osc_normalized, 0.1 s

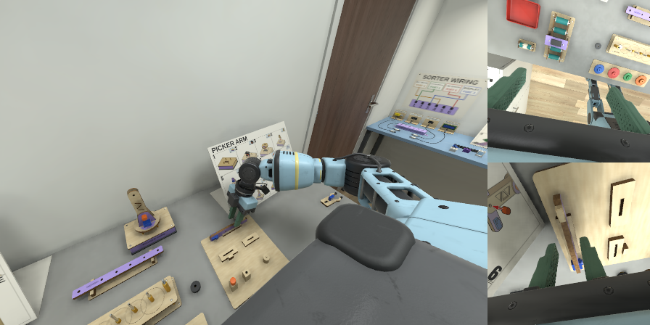R 459 -266 46, 1 34 -94, -100 5 1, 30. L 373 400 418, 0 0 -100, 0 -100 0, 110. Base. Head -37 35. Camera 116 -52 579, 66 -49 -57, -60 -80 0

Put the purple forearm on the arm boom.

[-0.001, 0.003, -0.037, 0.000, 0.000, 0.000, 0.45, 0.000, 0.000, 0.000, 0.000, 0.000, 0.000, -1.00, 0.000, 0.000, 0.000, 0.000, 0.000]
